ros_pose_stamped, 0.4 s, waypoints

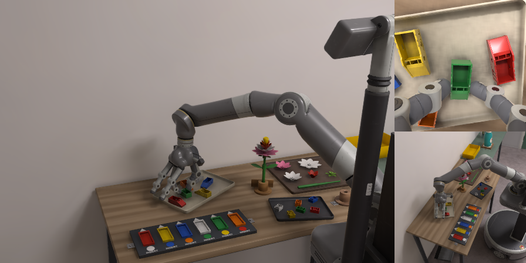R 549 502 37, -2 5 -100, -44 90 5, 23, tips 0 -24 176, 30 116 164, 0 22 178, -30 116 164. Camera -927 744 845, 91 -18 -36, -20 -98 0
pose: {position: {x: 0.5492, y: 0.5023, z: 0.0370}, orientation: {x: 0.225, y: -0.974, z: -0.026, w: 0.005}}
gripper: {position: 0.0232}
thumb: {thumb_x: 0.0000, thumb_y: -0.0241, thumb_z: 0.1757}
index: {index_x: 0.0303, index_y: 0.1163, index_z: 0.1637}
middle: {middle_x: 0.0000, middle_y: 0.0224, middle_z: 0.1779}
ring: {ring_x: -0.0303, ring_y: 0.1163, ring_z: 0.1637}

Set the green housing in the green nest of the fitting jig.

pose: {position: {x: 0.5336, y: 0.4967, z: 0.0772}, orientation: {x: 0.221, y: -0.975, z: -0.023, w: 0.006}}
gripper: {position: 0.0091}
thumb: {thumb_x: 0.0000, thumb_y: -0.0218, thumb_z: 0.1750}
index: {index_x: 0.0303, index_y: 0.1114, index_z: 0.1671}
middle: {middle_x: 0.0000, middle_y: 0.0184, middle_z: 0.1769}
ring: {ring_x: -0.0303, ring_y: 0.1114, ring_z: 0.1671}
